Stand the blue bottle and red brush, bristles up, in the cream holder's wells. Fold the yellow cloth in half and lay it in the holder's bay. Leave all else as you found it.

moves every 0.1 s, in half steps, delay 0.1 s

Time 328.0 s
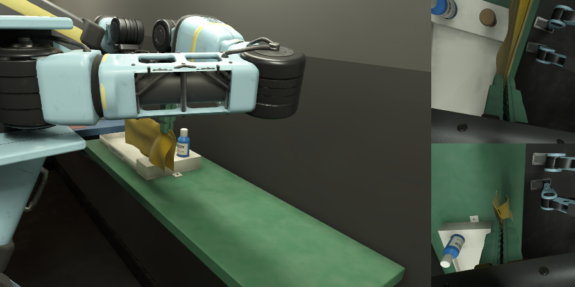C519 R475560447494600505434500425003e523514382 L445560485505600493424499435003e390522543

R433504582500494500500e447428598 L432504584
R431502586500494500500e444458598 L431502586
R431504583500494500500e444484595 L432504584
R431504583502492501500e440500593 L432500584
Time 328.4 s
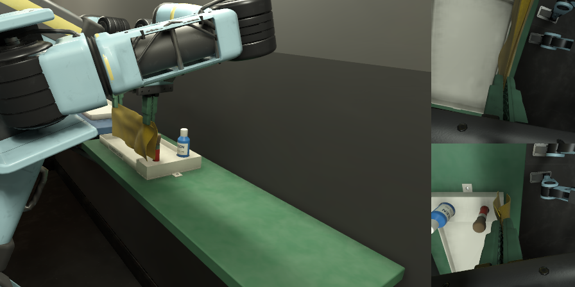C519 R461560465494600505437500422003e512497402 L431560503505600493424499435003e365523547

R435508577502492501500e442504581 L437504578
R445522564 L446518567
R462536549500498500500 L461532551
R483550532 L480548532
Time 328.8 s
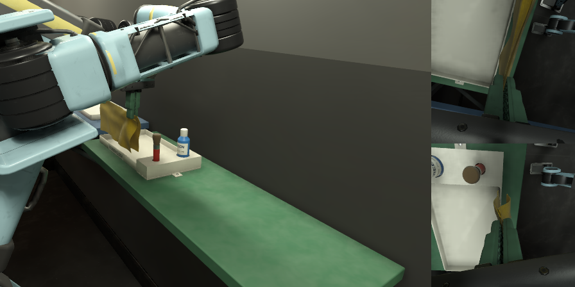C519 R447562481493600505441500419003e500498419 L417562519504600493424499435003e342523544

R504554524 L502552524
R523546526502502501500 L522544527
R535536530502504501500 L535534530501500498500
R541532532500506500500 L539532531
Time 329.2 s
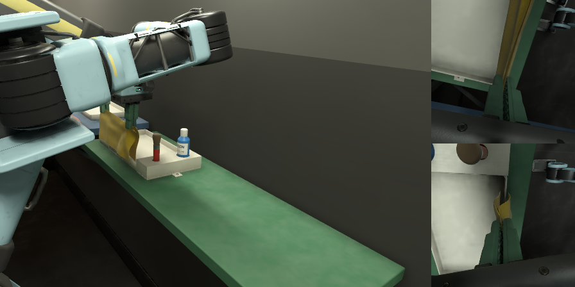C519 R447572487493600505441500419003e497505424 L416572526504600493424499435003e338526543

R541534529 L542530530
R541536529500504500500 L542532530e537508508
R541540529501506498500 L541536529
R539542528501508498500 L539538528
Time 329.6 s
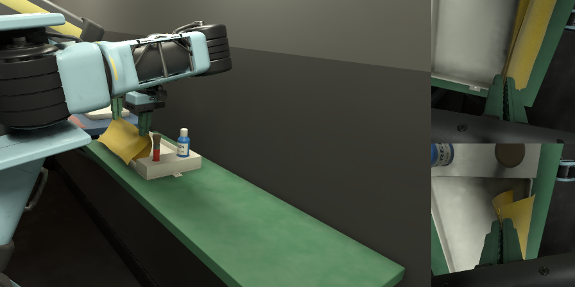C519 R455579494493600505438499422003e497511426 L424579532504600493424499436003e345529545

R536544528500508500500 L538544527
R536544528500508500500e490526513 L538542527
R533544526500508500500 L534540524
R530538521501506498500 L530536521
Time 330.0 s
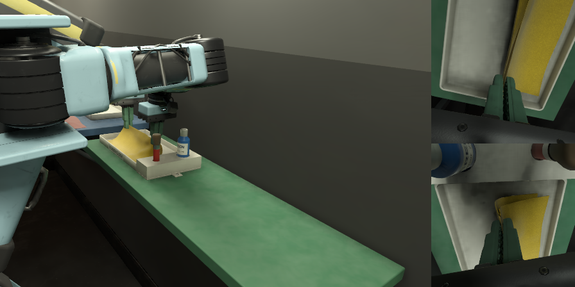C519 R463588500493600505433499425003e496517428 L432588539504600493424499436003e353532546

R526536518501506498500 L526532518
R524532518500506500500 L523530516
R517526513 L517524513
R509514507 L509512507
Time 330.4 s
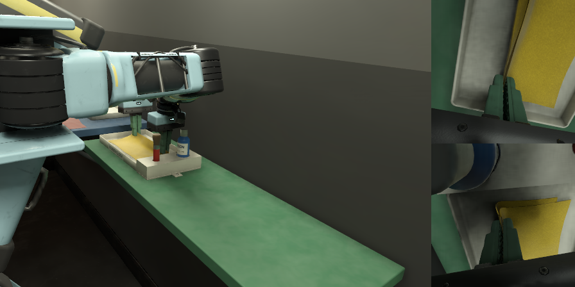C519 R469596504494600506430500429003e494522429 L438595543504600493424499436003e358536546

R502506501
hold
hold
R506496505501502498531 L508496506498500499531
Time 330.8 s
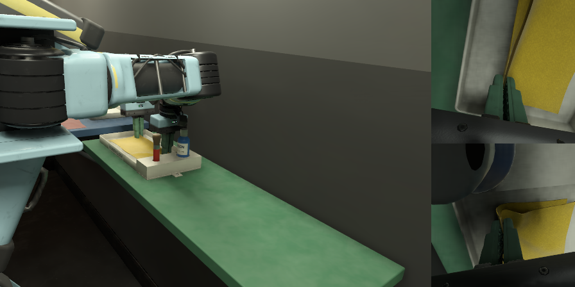C519 R470597505494600506430500429004e493524430 L439597543505600494424499436003e360536546

R513488510501504498500 L516490512498502499500
R513476513 L519478515
R508462509 L514466511
R494448495500496500500e505462494 L498452496
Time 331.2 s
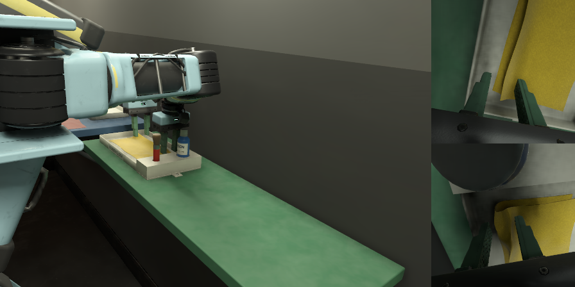C519 R472595507494600506428500430035e493523430 L441595546505600493423499436034e362536546

R476438482500492500500 L479440484
R464428472500492500500 L467426474
R459424468500492500500 L459422468e463466502
R459422465498490499500 L457420467e462464501
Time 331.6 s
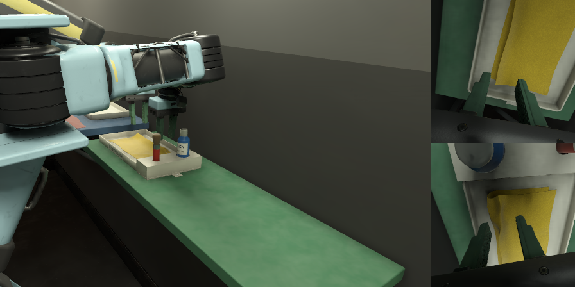C519 R468581504494600507431501427035e495514428 L438582543505600493423500436034e358531546

R462426468498490499500 L457422467e466468499
R468440475499492502500 L464436475
R476458482499494502500 L474454482500502500500
R489480491 L487476490
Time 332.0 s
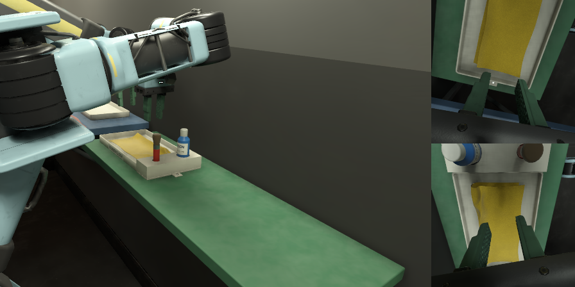C519 R460566497494600506437501423035e496504425 L429565536506600493423500436034e351525546

R497492498
hold
hold
hold
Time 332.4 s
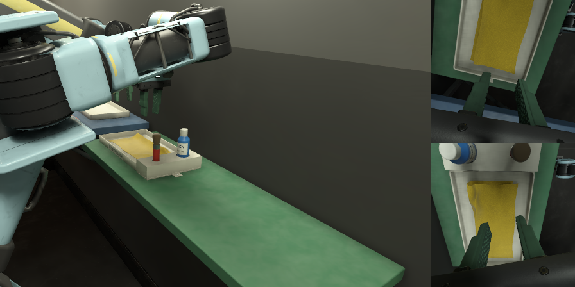C519 R458563496494600506438500422035e496502424 L428562535506600493423500437034e350524546

hold
hold
hold
hold
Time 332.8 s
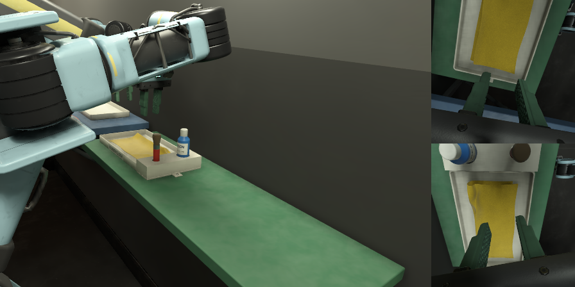C519 R458563496494600506438500422035e496502424 L428562535506600493423500437034e350524546

hold
hold
hold
hold
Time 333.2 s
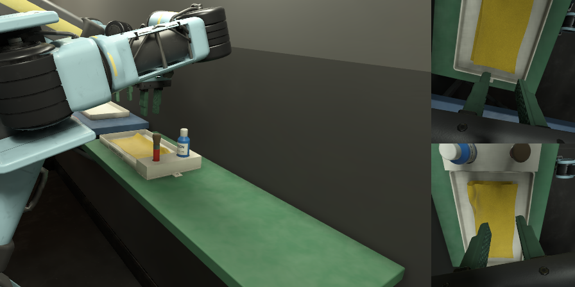C519 R458563496494600506438500422035e496502424 L428562535506600493423500437034e350524546

done
